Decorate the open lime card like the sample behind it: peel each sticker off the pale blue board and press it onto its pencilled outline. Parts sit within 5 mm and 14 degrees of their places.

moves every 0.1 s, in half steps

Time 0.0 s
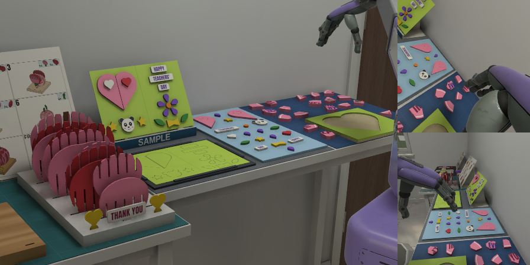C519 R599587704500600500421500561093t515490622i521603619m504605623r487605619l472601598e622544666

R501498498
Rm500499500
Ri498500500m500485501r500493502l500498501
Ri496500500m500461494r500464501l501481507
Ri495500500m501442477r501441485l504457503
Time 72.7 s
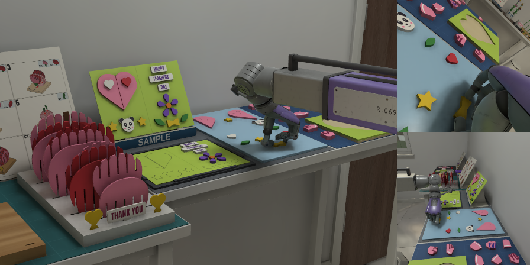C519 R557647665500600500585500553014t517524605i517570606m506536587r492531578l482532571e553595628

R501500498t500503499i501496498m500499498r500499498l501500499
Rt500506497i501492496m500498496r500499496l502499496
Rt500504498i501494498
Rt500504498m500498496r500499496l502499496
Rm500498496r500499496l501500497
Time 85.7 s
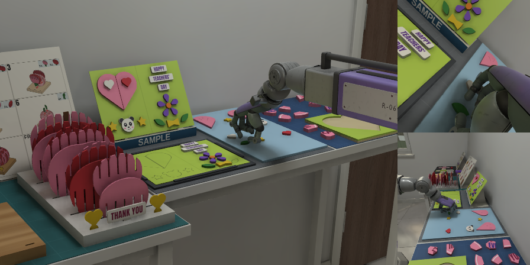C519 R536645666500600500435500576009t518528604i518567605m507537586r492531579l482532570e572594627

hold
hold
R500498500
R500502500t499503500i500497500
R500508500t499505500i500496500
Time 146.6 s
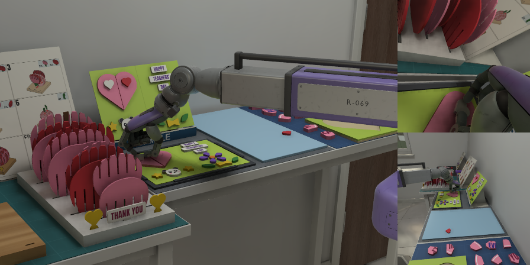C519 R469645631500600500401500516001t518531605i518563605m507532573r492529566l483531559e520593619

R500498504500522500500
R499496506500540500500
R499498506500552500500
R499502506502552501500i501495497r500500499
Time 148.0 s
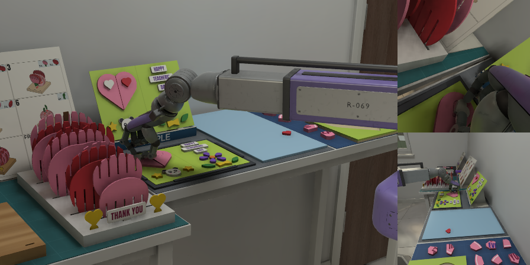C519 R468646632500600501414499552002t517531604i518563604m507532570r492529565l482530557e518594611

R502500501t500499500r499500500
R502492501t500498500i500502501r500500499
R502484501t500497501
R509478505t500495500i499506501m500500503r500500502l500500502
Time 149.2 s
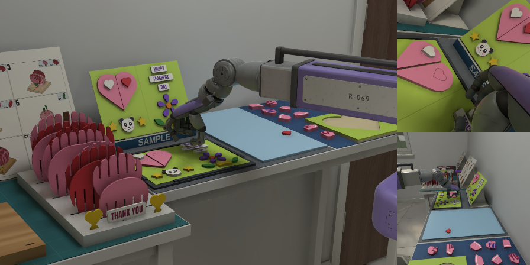C519 R498641649500600500410500543015t517524604i517572605m506536586r492532576l482532569e543591625

R607500559501490498500r500500502l500501502
R606500561500490500500
R607498562500490500500
R606498561501492498500
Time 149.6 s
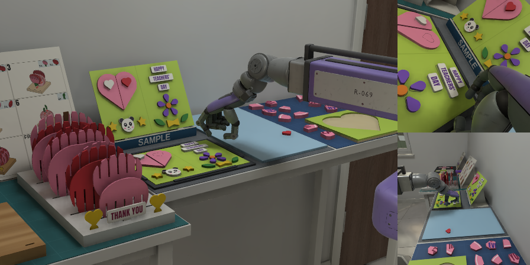C519 R519641661499600500407499537015t517524604i517572605m506536587r492532578l481533571e562591635

R606498561501492498500l501500500
R607500562501490498500
R606500561500490500500
R606500561500490500500
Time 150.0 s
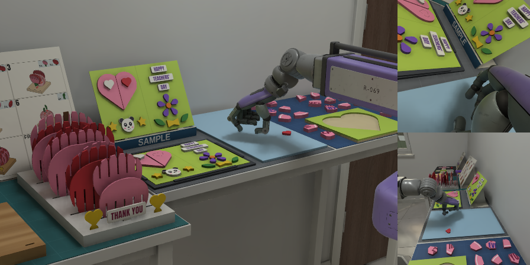C519 R540642673499600500405499530015t517524604i517572605m506536587r492532578l482532570e580591646

R608498560499490497500
R601502557499492497500
R593506555501492498500
R576514545501494498500
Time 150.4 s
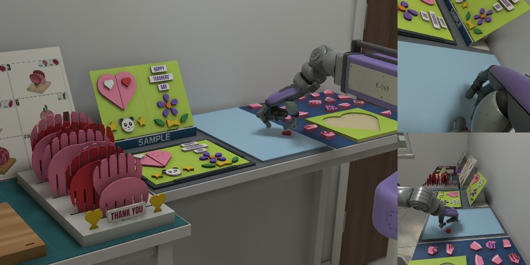C519 R560642685499600500403499524015t517524604i517572605m506536587r492532578l482532570e596591657

R555518532501496498500
R530516516
R514508508500498500500
hold
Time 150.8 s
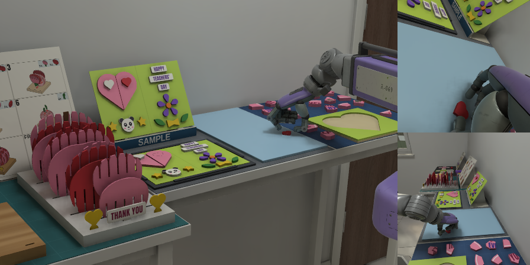C519 R566645688499600500403499523015t517524604i517572605m506536587r492532578l482532570e602594661

hold
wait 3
R498500499
hold
hold
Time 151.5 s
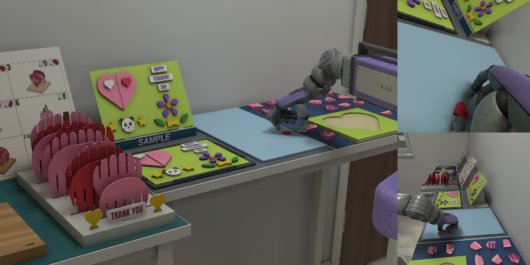C519 R565645688500600500403499523015t517524604i517572605m506536587r492532578l482532570e602594661

hold
R501506498t500504500i500496500
R501512498t500505500i500495500
R501512498
Rt500503500i501495499
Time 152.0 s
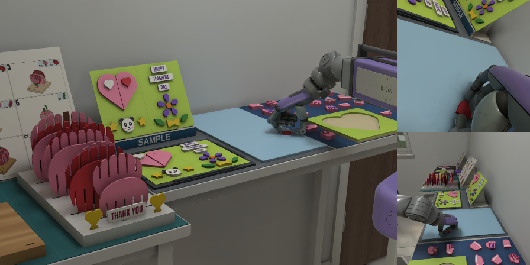C519 R566647688500600500403499523009t517528604i517568605m506536587r492532578l482532570e602595661

R500500500i501495499
Rt500502500i500500499
Rt500502500i500501500
Rt500503500
Rt500499500i500499500
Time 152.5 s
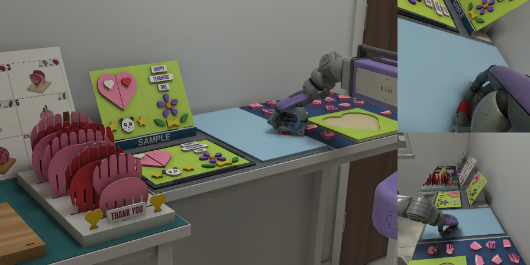C519 R565647688500600500403500523006t517531604i518567605m506536587r492532578l482532570e602595661

Rt501502498i501495498m500499498r500499498l501500499
Rt501505497i501492496m500498496r500499496l501499496
Rt500502498i500496498m500498496
Rt500503499i500497500m500498496r500499496l501499496
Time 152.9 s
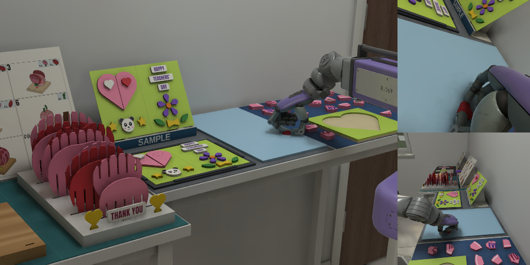C519 R565647688499600500403499523004t518531603i518564604m506534583r492531575l482532567e602595661

Rt500504499m500499496r500499496l501499496
Rt500505499i500496499m500499496r500499496
R500498500t500506498i501494498m500499496r500499496l501500497
R500492500t500507497m500499496r500499496l501500497
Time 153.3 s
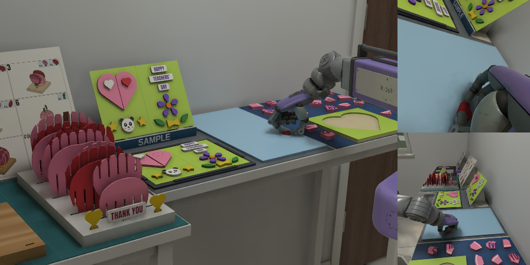C519 R565647688499600500403499523002t518531604i518564604m506533579r492529570l483531563e602595661

R496482495t500509496i501493497m501499496r500499496l501500497
R483474489i502492496m501499496r500499496l501500497
R462474477m500499496r500500496l501500497
R438478464
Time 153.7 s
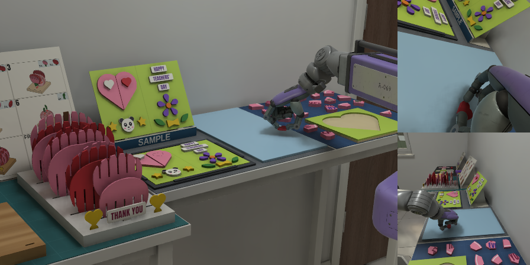C519 R560642685500600500403500523001t517532604i519564605m507532574r492529566l483531559e599592659

R417482451500498500500m500500497r499500497l501500498
R406490443
R399496439500498500500
R395498437t502509496m500501498r500500498
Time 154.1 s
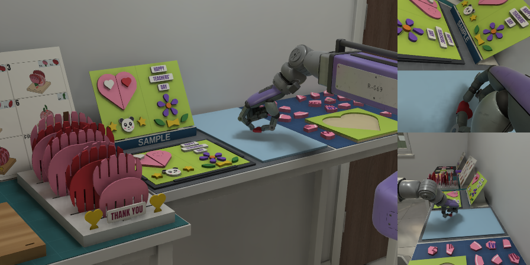C519 R541641674501600500402501522001t517532604i519564605m507532571r492528565l483530557e585590651

R394498439499498502500
R398498441499498502500
R397498438499498502500
R397498438
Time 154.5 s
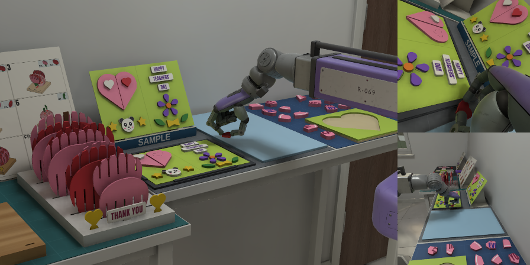C519 R520641661501600500402501520002t518532604i519564605m507533570r492528564l483530557e567590642

R395500437499498502500
R396500440501496503500
R398498441
R396498440499498502500
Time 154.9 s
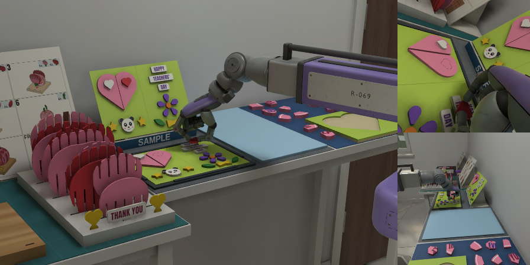C519 R499641649501600501402500519002t518532604i519564605m507533570r492528564l483530557e549590633

R401498443
R408498446499498502500
R428502457
R451512469
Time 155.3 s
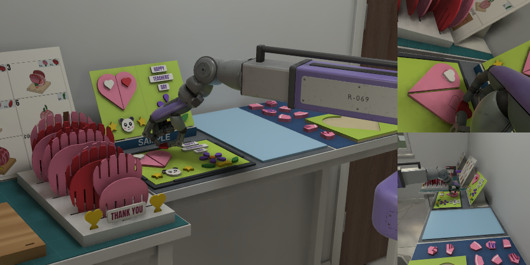C519 R482642639501600500402501518002t518532604i519564605m507533570r492528564l483530557e533590626

R473518483
R489518494
R498512499
hold
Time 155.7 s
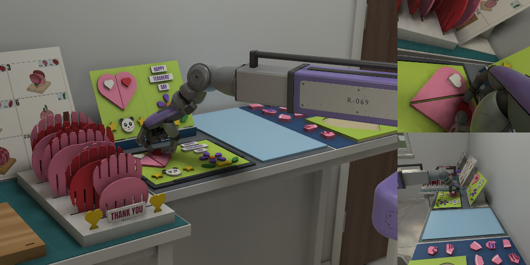C519 R479645638500600500402500518002t518532604i519564605m507533570r492528564l483530557e529593624

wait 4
R504496502
hold
hold
hold
R504500502
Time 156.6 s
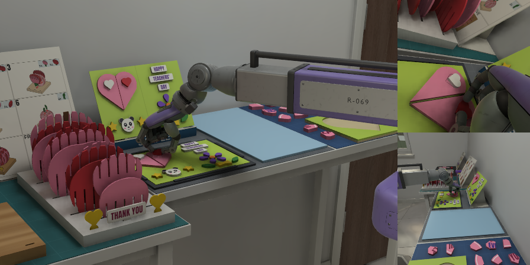C519 R479645638500600500402500518002t518532604i519564605m507533570r492528564l483530557e529593624

R503502504500502500500
R501506503
R502506501
R503506499
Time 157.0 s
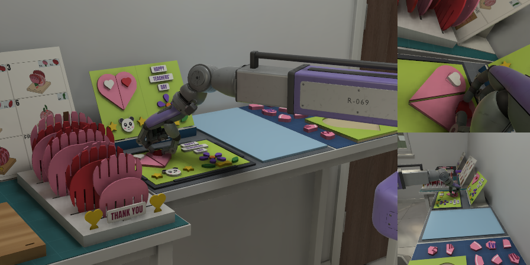C519 R479645638500600500402500519002t518532604i519564605m507533570r492528564l483530557e529594625

hold
Rt501509495i500492497
hold
hold
R502506501t501505498i501496499r500500499l500501500
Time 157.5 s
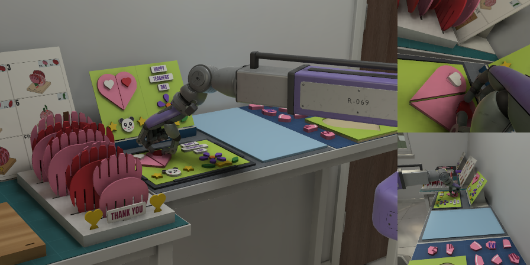C519 R479646638500600500402500518002t517532604i518564604m507533570r492528564l483530557e529594624

Rt501500500i501500500r500500499l499500500
R502502501i501501500r500500501l500499500
R502496501t500499500r500500501l501500500
R503488499t500498501i500502501l501500500
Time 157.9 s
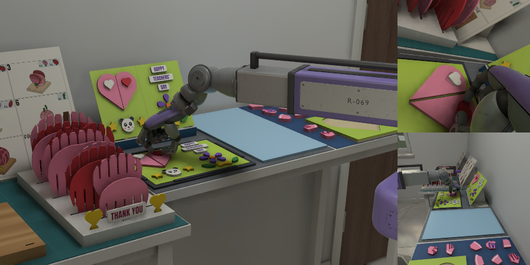C519 R479646638500600500402500519002t518531604i519565604m507533570r493528564l483530557e529594625

R503478499t500498500
R510472503t500494500i499505500m500501507r499501504l500501504
R519470508t499492500i498508500m500502509r499501506l500500505
R535464514t499490502i498511500m500502509l500501510
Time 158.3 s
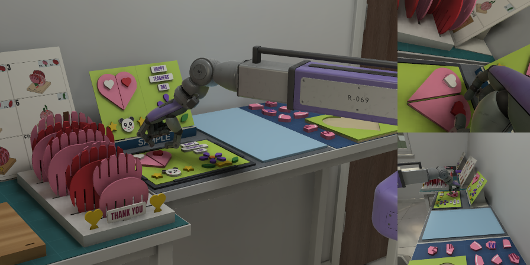C519 R481641639500600500402500519011t518526604i518569605m507533575r492529568l483531559e531590625

R550454520t498490503i498511503m499503508r499502509l500500505
R565442523t498490504i498509505m499502507l500500506
R570434526m499501506l500500505
R572430527m500500504r500501502l500502506
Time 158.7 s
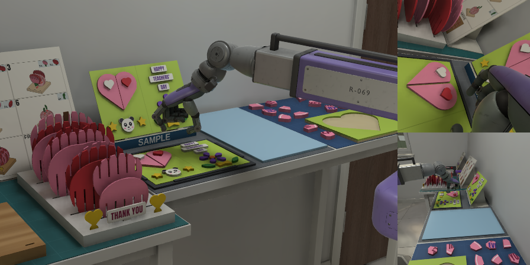C519 R492630643500600500402500519030t516514608i516581609m506536584r491531577l482531567e541581628

R572430527
R566434524r500500501l500501502
R558442522
R543458516l500500501
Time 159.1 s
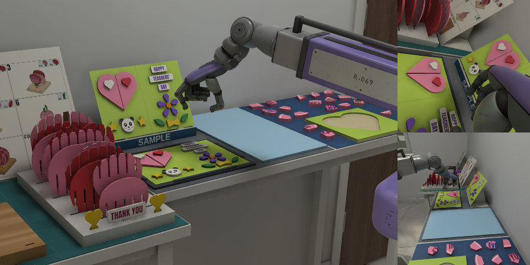C519 R505617648500600500402500519031t515513609i515582610m506536586r491531579l482532570e553571631

R530472512
R515486506r500500499
hold
R502498501
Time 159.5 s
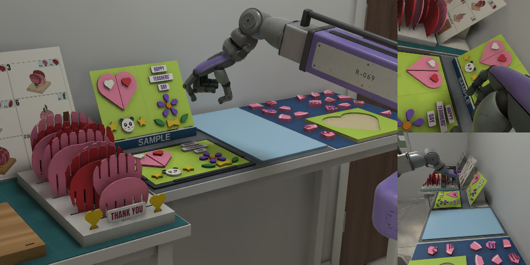C519 R509614649500600500402500519031t515513609i515582610m506536586r491531579l482532570e556568632

hold
hold
R493502496500502500500t501505498i501497496
R481506490500504500500t501508496i501493495
R462516482500508500500t502510496i502491496
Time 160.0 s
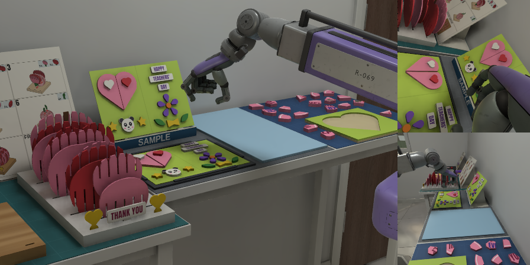C519 R507614649500600500402500520026t516517607i516579607m506536586r491531579l482532570e554569631

R447526476500510500500t500502500i500498499
R434538471502512501500t501505499i501495498m500499498r500499496l501500498
R426546465502514501500t500501499i500498500m500501501r500500499l500501501
R422552463500514500500t500501499i500498499m500501501l500501501
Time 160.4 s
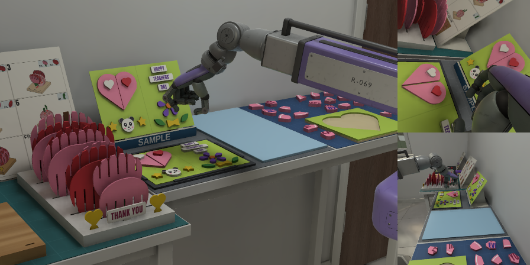C519 R495622643501600500404500528017t517523605i517573605m506535585r491531577l482532569e543574625

R424556464499514502500t500503499i500495499m500500499r500499498l501500500
R423562466499514502500t500501499i500499500m500500501r500499500l500500501
R426564465502514501500t500502499i500498500m500500499r500500499
R429562467502512501500t500499500i499501501m500501501r500500501
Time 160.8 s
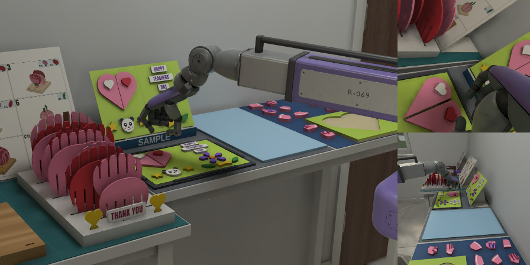C519 R479634636501600500407501537014t517524604i517571605m506536586r491531578l482532570e528584618

R436554470499512502500i500501501
R454540480499508502500t500499500
R471526487499506502500m500500501
R488512493
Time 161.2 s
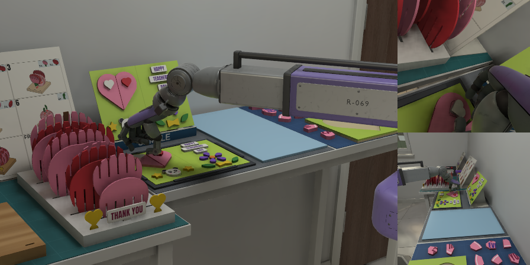C519 R468643631500600500410500543016t517523604i517572605m506537586r491531579l481532570e518592613

hold
hold
hold
R503504499t500503500i500496500
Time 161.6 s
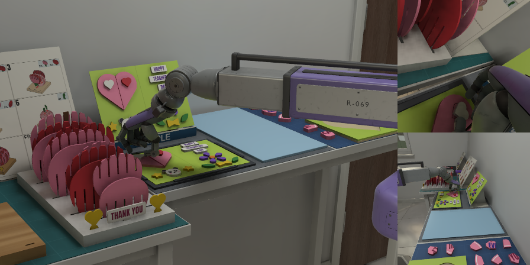C519 R468644631500600500410500543016t517523604i517572606m506536587r491531579l481532570e518593613

R503512499t501505500i501495500
R502510501i501495499
Ri501495499
R504498502t500502500i500495499
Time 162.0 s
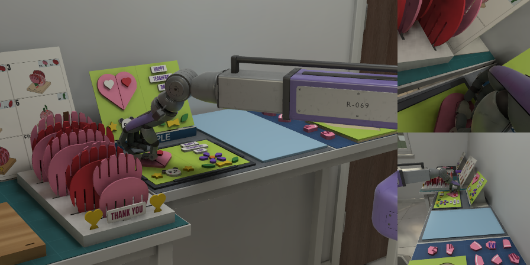C519 R468646631500600500410500543008t518528604i518566605m506536587r491531579l481532570e518594613

Rt500502500
Rt500502500i500501500
Rt500499500i500499500
Rt500502499i501496499m500499499r500500498l501500499
Ri501494498m500498496r500499496l501500497
Rt501503499l502499496
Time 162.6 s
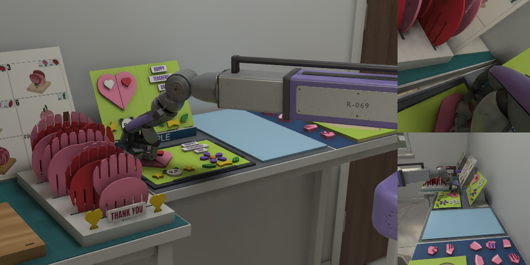C519 R468646631500600500410500543005t518529604i518563605m506535586r491531577l482532569e518594613

Rt500504498m500498496r500499496l501499496
Ri500495498m500499496r500499496
Rt500505498m500499496r500499496l501500497
Rt500506497i501494497m500499496r500499496l501500497
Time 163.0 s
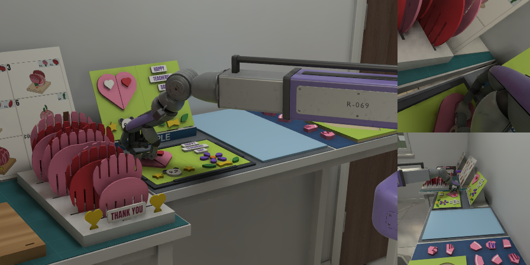C519 R468646631500600500410500543003t518530605i518563604m507534581r491530573l483531565e518594613

R502500501500498500500i501493497m500499496r500499496l501500497
R502500501500494500500t501507496m500499496r500499496l501500497
R502500501500490500500i502491496m500499496r500499496l501500497
R502500501500488500500t501508496m500499496r500499496l501500497
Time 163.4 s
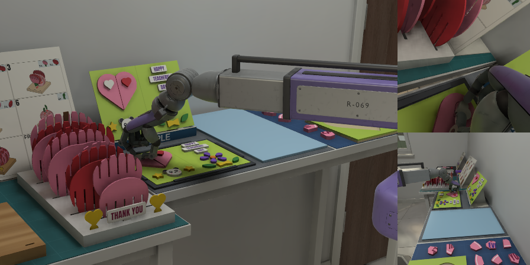C519 R468646631500600500408500540002t518530605i518563604m507533576r492528569l483531560e518594614

R500500500500488500500
R500500500500488500500t499508496m500500497r500500497l500500498
R500502500500490500500
Rm500500497r500500497
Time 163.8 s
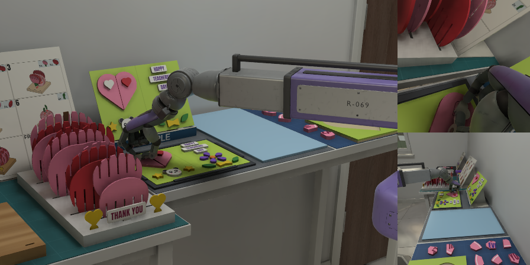C519 R468646631500600500406500533002t520530605i519563604m507532572r492528566l483531558e518594616

hold
hold
R501500498500498500500
R501500498500496500500
R501498498500494500500
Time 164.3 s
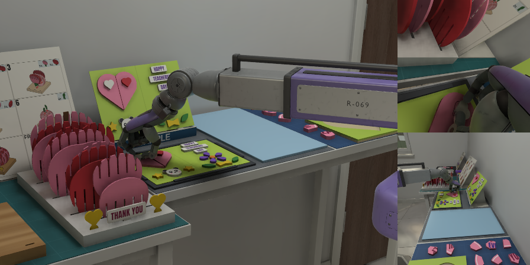C519 R468646631500600500405500532002t520530605i519563605m507532570r492528565l483531557e519594616

R503498499500492500500
R503498499500492500500
R503498499500490500500
R503498499500488500500
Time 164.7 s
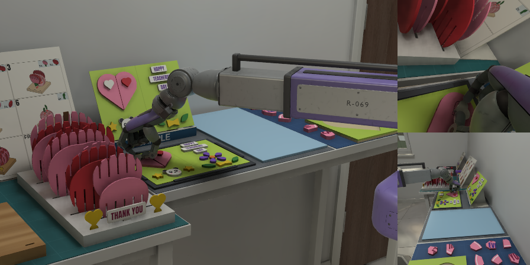C519 R468645631500600500404500527002t520531605i519563605m507532570r492528565l483531557e519594617

R503498499500490500500t497508495r500501498l501500500
R502498501500494500500
hold
hold
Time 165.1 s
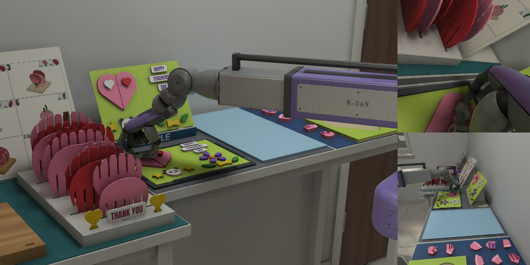C519 R468645631500600500403500522002t520531605i519563605m507532570r492528564l483531557e519594618

R503498499500502500500
R503498499500506500500
R503498499500510500500
R502500501500510500500
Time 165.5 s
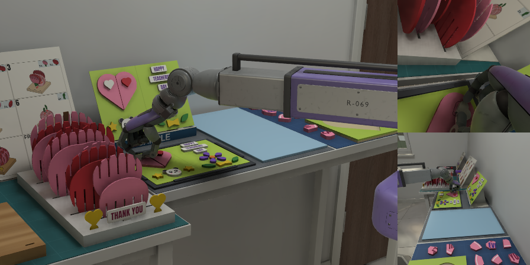C519 R468645631500600500403500526002t517531605i519563605m507532570r492528564l483531557e519594617

R502500501499506497500
R502500501498502495500
R502500501499500493500
R502500501498500492500
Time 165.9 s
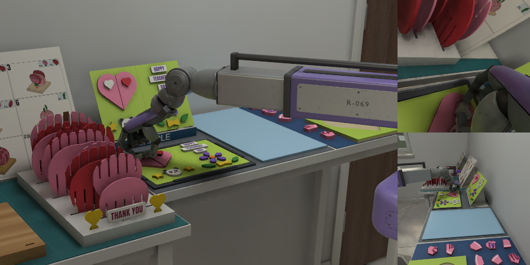C519 R468645631503600500404503529002t517531605i519563605m507532570r492528564l483531557e517593617

R502500501498500492500
R502500501498500492500
R502500501498500492500
hold
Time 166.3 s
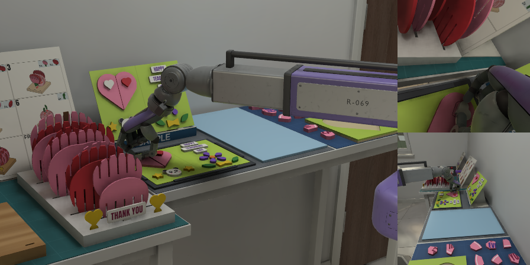C519 R468645631508600498405509529002t517531606i519563604m507532570r492528564l483531557e514592618

R502500501498500495500
R502500501498500495500
hold
hold
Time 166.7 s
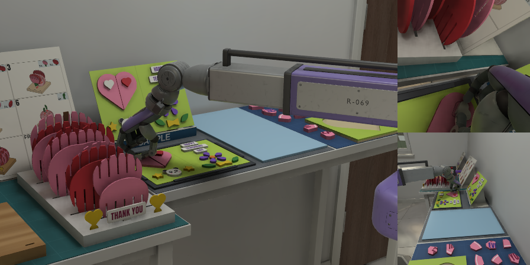C519 R468645631511599497405512529002t517530606i519562604m507532570r492528564l483531557e513591618

hold
R502498501500498500500
R502498501500496500500
R502496501500494500500
R502496501500492500500
